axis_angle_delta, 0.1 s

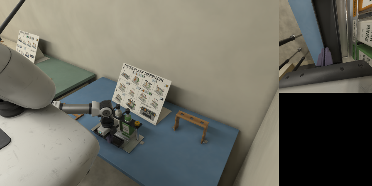R 555 143 52, -1 0 -100, 100 0 -1, 2. Base. Camera 72 -424 852, 67 49 -56, 59 -81 -1

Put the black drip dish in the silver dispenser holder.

position: 0.0 0.2 -0.1; rotation: 0.84 -0.50 0.22 0.2; gripper: 0.0
base: 0.0 0.0 0.0
